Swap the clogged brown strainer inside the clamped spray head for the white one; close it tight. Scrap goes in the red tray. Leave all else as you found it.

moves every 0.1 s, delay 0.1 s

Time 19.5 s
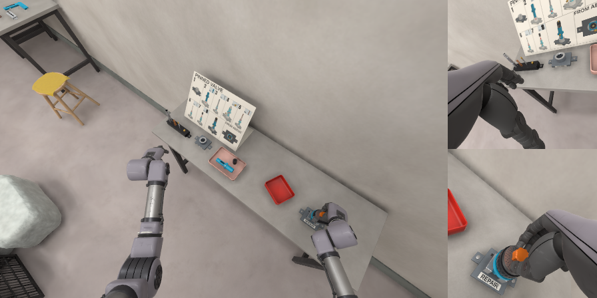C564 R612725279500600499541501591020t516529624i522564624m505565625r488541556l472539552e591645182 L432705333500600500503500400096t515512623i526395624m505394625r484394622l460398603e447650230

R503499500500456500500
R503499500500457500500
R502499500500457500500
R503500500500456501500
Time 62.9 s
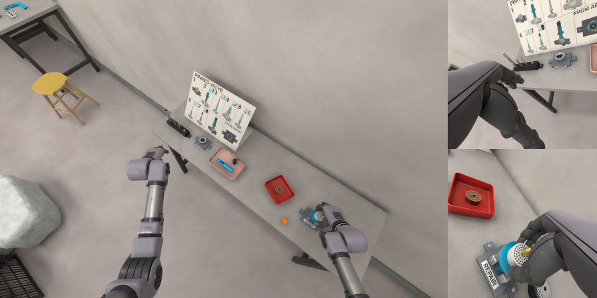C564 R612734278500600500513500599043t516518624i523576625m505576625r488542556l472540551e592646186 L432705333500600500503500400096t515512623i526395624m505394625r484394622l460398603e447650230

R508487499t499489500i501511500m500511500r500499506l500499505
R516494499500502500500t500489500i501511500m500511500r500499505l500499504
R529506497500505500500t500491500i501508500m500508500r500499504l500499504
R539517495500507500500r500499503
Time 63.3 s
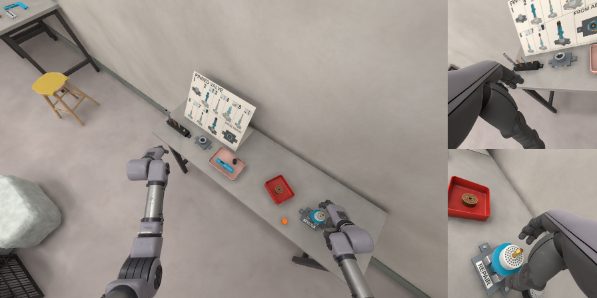C564 R617730278500600500515500599073t515503624i525591625m505592625r489541564l473538558e597643185 L433705333500600500503500400096t515512623i526395624m505394625r484394622l460398603e447650230

R545523495500509500500
R545525495500509499500
R538523496500508499500
R528519497500506499500
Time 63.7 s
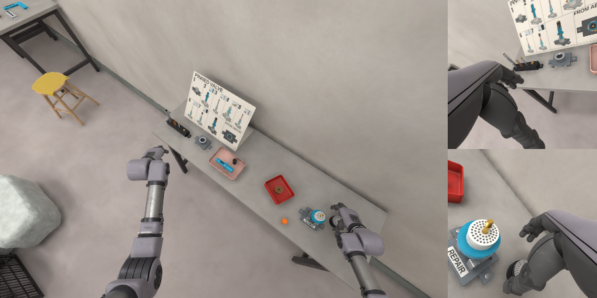C564 R634739276500600500527500596080t515499624i525594625m505594625r489540566l473538560e600643194 L433705333500600500503500400096t515512623i526395624m505394625r484394622l460398603e447650230

R518515498
R510511499
R505506499499501500500
hold
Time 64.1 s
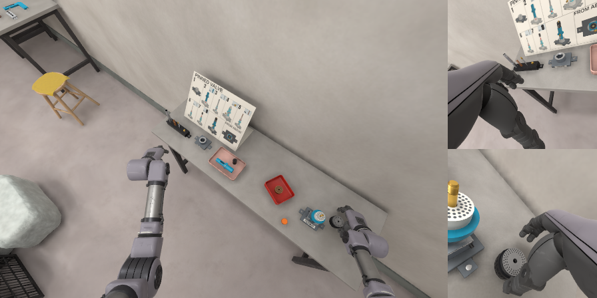C564 R641744275500600500531500595080t515499624i525594625m505594625r489540566l473538560e600644201 L433705333500600500503500400096t515512623i526395624m505394625r484394622l460398603e447650230

R500500500
hold
R500502500t500502500i500498500m500498500
R499511500t500506500i500495500m500494500
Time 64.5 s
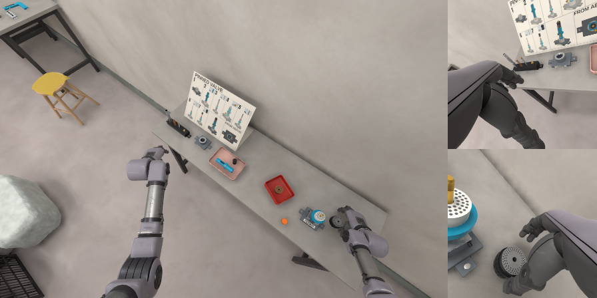C564 R641745275500600500531500595080t515499624i525594625m505594625r489540566l473538560e600644201 L433705333500600500503500400096t515512623i526395624m505394625r484394622l460398603e447650230

R499520500t500509500i499492500m500491500
R498523500t500511500i499490500m500490500
R500519500t500511500i499489500m500490500
R501510500t500505500i499494500
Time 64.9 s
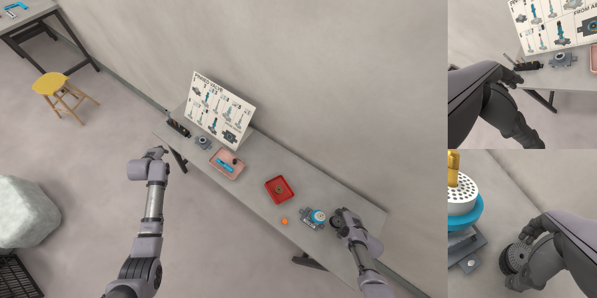C564 R641751275500600500531500595063t515508624i524586625m505586625r489540566l473538560e598645208 L432705333500600500503500400096t515512623i526395624m505394625r484394622l460398603e447650230

Rt500504500i500498500m500498500r500500499l500500499
Rt500510499i500497499m500496499r500500497l500500498
Rt501517498i500494499m500493499l500500497
Rr500500497
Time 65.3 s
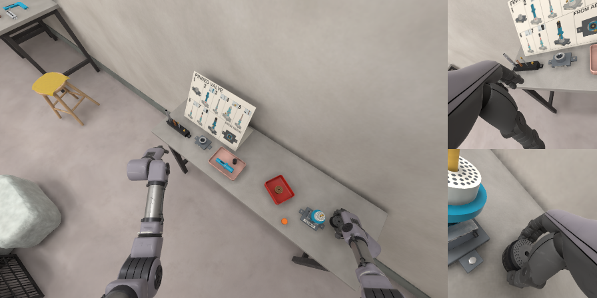C564 R641754275500600500531500595052t515513624i523580625m505581625r489540565l473538559e598645213 L433705333500600500503500400096t515512623i526395624m505394625r484394622l460398603e447650230

Rt501517497i499491499m500490498r500500497l500500498
Rm500489498r500500497l500500498
R500499500t501517498r500500497l500500498
R500493500r500501497l500500498
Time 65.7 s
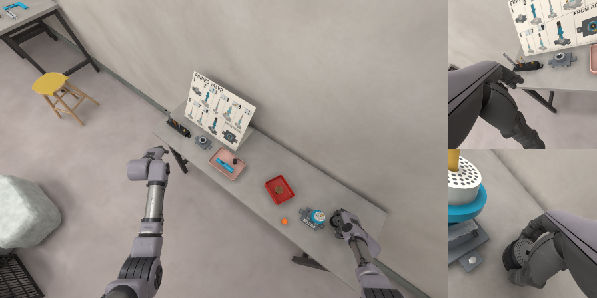C564 R641754275500600500531500595049t515515624i523579625m505580625r489540561l473538556e598645213 L433705333500600500503500400096t515512623i526395624m505394625r484394622l460398603e447650230

R499483500500499500500
R496470500500498500500r500501498l500501498
R492460501501497500500
R486454502501495500500
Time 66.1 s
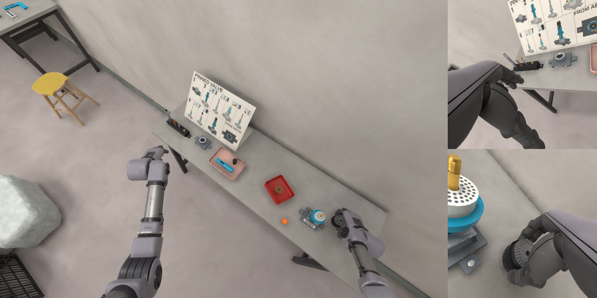C564 R640745275500600499529501596049t515514624i523578625m505580625r488541558l473539553e600643198 L432705333500600500503500400096t515512623i526395624m505394625r484394622l460398603e447650230

R478454503501494500500r500501499l500501498
R471457505500494500500
R466462505500494501500
R463468506500494501500r500501499
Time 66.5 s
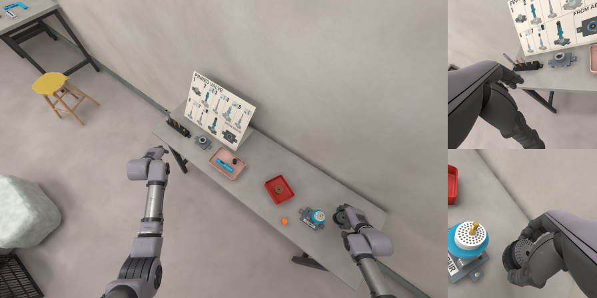C564 R630727276501600500522500598049t515514624i523578625m505580625r488542557l472540551e605638184 L432705333500600500503500400096t515512623i526395624m505394625r484394622l460398603e447650230

R462475505500495501500
R465485505500496501500
R471494504
R482502503500498500500
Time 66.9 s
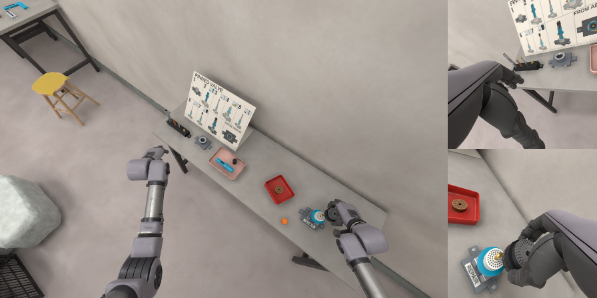C564 R616718278500600500515500599049t515514624i523578625m505580625r488543556l472540551e602639180 L432705333500600500503500400096t515512623i526395624m505394625r484394622l460398603e447650230

R490506502
R497505501
hold
hold
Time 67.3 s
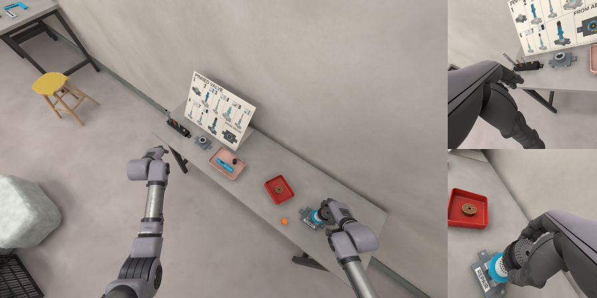C564 R612719279500600500514500599049t515514624i523578625m505580625r488543556l472540551e599641180 L433705333500600500503500400096t515512623i526395624m505394625r484394622l460398603e447650230

hold
R506496499
R513493498500501501500
R527498496500503500500
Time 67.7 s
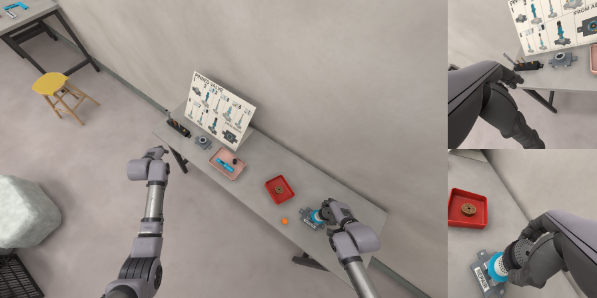C564 R613718279500600500514500599049t515514624i523578625m505580625r488543556l472540551e600640180 L432705333500600500503500400096t515512623i526395624m505394625r484394622l460398603e447650230

R537509495500504500500
R542521494500505500500
R541529494501506500500
R535537494500507499500
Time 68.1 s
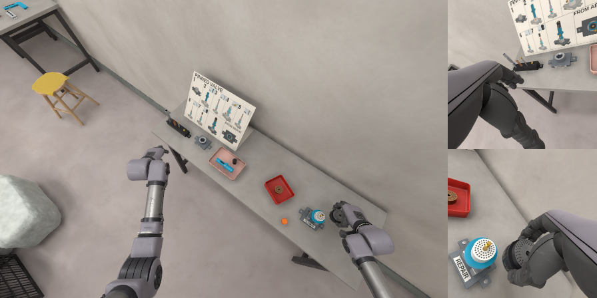C564 R630725276499600500521500598049t515514624i523578625m505580625r488543556l472540551e606637184 L433705333500600500503500400096t515512623i526395624m505394625r484394622l460398603e447650230

R530543495500507499500
R521546498500506500500
R515548498500505500500
R508542499500503499500
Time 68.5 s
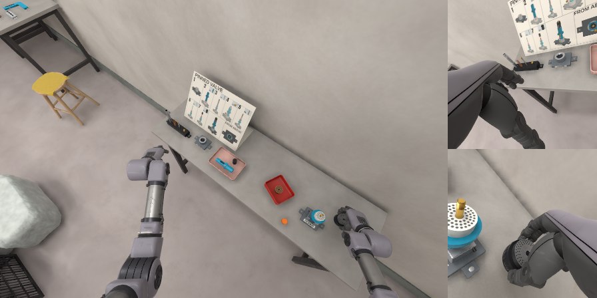C564 R640744275499600500530500595049t515514624i523578625m505580625r488543556l472540551e600643199 L433705333500600500503500400096t515512623i526395624m505394625r484394622l460398603e447650230

R503533500
R501522500
R501514500
R500507500
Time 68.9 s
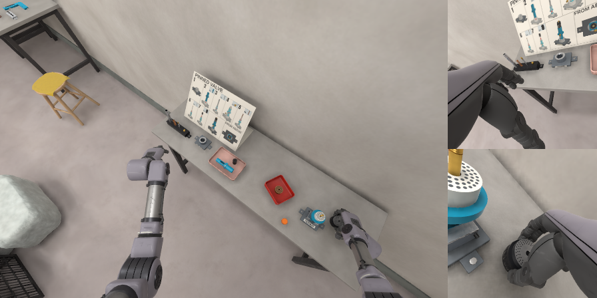C564 R641754275500600501531499595049t515514624i523578625m505580625r488543556l472540551e598645213 L433705333500600500503500400096t515512623i526395624m505394625r484394622l460398603e447650230

R500503500
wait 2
Rt501514498i500495500m500493499
Rt500505500i500498500m500498500
R498502498500499500500t500499500i500501500m500501500
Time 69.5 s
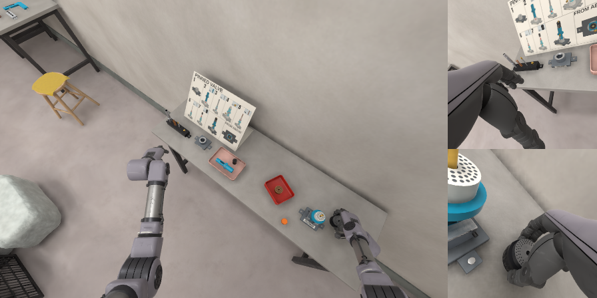C564 R641754275500600500531500595050t515514624i523578625m505579625r488543556l472540551e598644214 L433705333500600500503500400096t515512623i526395624m505394625r484394622l460398603e447650230

hold
Ri500501500m500501500
Rt500499500i500501500
Rt500497500i500503500m500503500
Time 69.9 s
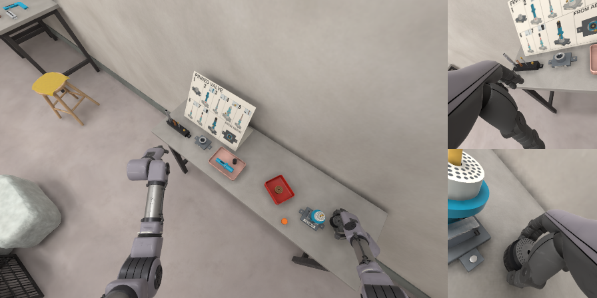C564 R641755275500600500530499595053t515512624i523579625m505581625r488543556l472540551e598644214 L433705333500600500503500400096t515512623i526395624m505394625r484394622l460398603e447650230

R500499500t500493500i501507500m500507500r500499503l500499502
R500493500t500491500i501510500m500510500r500499505l500499504
R500486500500501500500t500490500i501511501m500511501r500499505l500499504
R499481499r500499506l500499505
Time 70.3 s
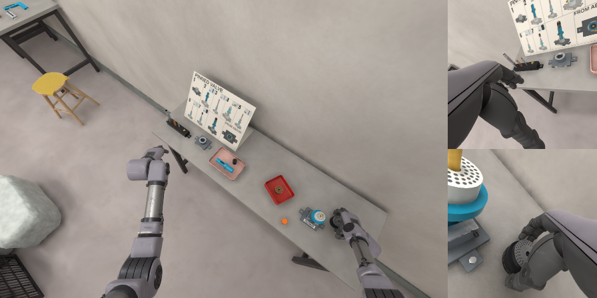C564 R641752275500600500530500595073t515503625i524590625m505591625r488542560l473539554e598645209 L433705333500600500503500400096t515512623i526395624m505394625r484394622l460398603e447650230

R499480500500501500500i500504500m500503500r500499505l500499504
R500483501r500499504l500499504
R500489501
R500494500
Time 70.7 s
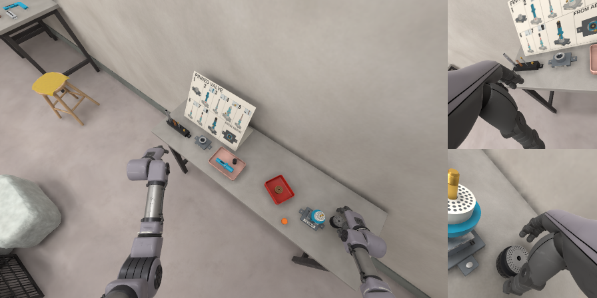C564 R641745275500600500531500595080t515499625i525594625m505594625r489540566l473537559e599644201 L433705333500600500503500400096t515512623i526395624m505394625r484394622l460398603e447650230

hold
R500500500
hold
hold
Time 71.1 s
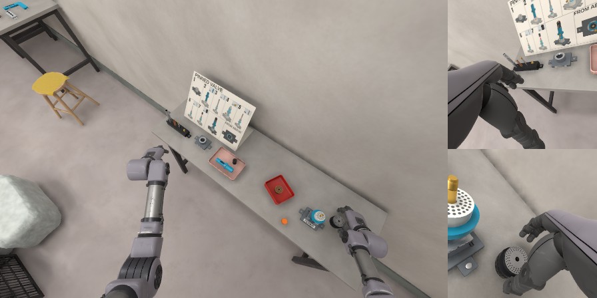C564 R641745275500600500531500595080t515499625i525594625m505594625r489540566l473537560e600644200 L432705333500600500503500400096t515512623i526395624m505394625r484394622l460398603e447650230

hold
R502506501t500503500i500496500m500496500
R504511502t500506500i499493500m500493500
R504512502t500509500i499490500m500490500
R502510501t500511500i499490500m500490500
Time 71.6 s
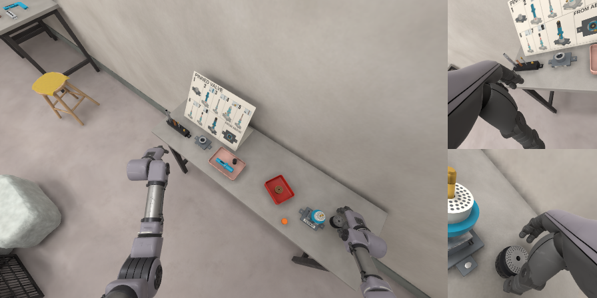C564 R642748275500600500531500595071t515503625i524589625m505589625r489540566l473537560e599644205 L432705333500600500503500400096t515512623i526395624m505394625r484394622l460398603e447650230

Rt500511500i499489500m500489500
R500502500t500510500i500495500m500494500
Rt500508500i500495500m500495500
Rt500498500i500499500m500499500
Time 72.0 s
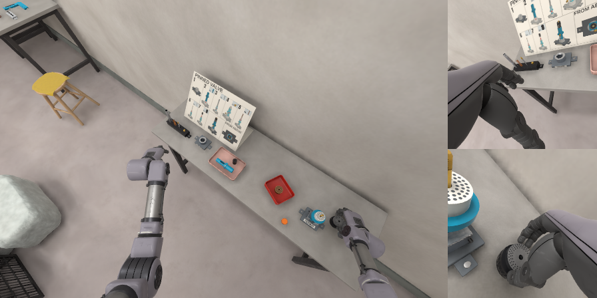C564 R642750275500600500531500595049t515514625i523578625m505578625r489540566l473537560e599645207 L433705333500600500503500400096t515512623i526395624m505394625r484394622l460398603e447650230

Rt500501499i500498499m500497499r500500499l500500499
Rt500506499i500497500m500495499r500500497l500500497
Ri500497500m500496499
Rt500509499i500495500m500495499r500500497l500500497
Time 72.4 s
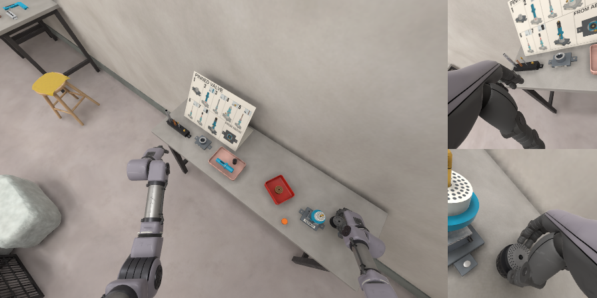C564 R642750275500600500531500595047t515515624i523576625m505577625r489540564l473537558e599645207 L433705333500600500503500400096t515512623i526395624m505394625r484394622l460398603e447650230

Rm500494499r500500497l500500498
Rt501509499l500500498
Rr500500497l500500498
R500499500l500501498
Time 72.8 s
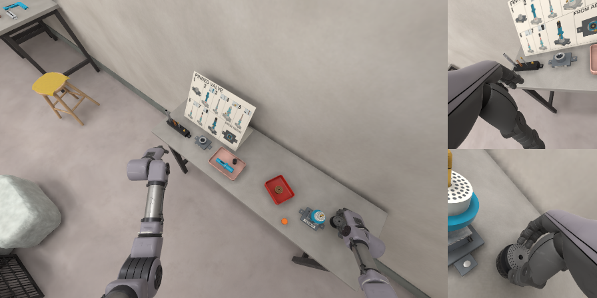C564 R642750275500600500531500595046t515515624i523575625m505577625r489540560l473537555e599645207 L433705333500600500503500400096t515512623i526395624m505394625r484394622l460398603e447650230

Rr500501497l500501498
hold
hold
R498499499r500501499l500501499
